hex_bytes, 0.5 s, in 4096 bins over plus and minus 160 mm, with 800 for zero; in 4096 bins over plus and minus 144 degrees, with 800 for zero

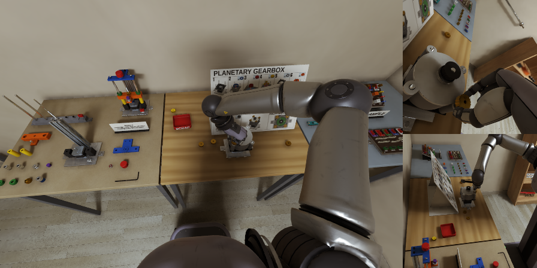R 131 540 325, 0 100 0, 94 0 -33, 11, tips 13 22 104, 12 55 105, 5 37 55, -8 35 49. Base. Camera 668, 0 83 55, 100 0 0

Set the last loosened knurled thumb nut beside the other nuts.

8008008008067FD60CFFF800800800800800800800800800800800800800800800
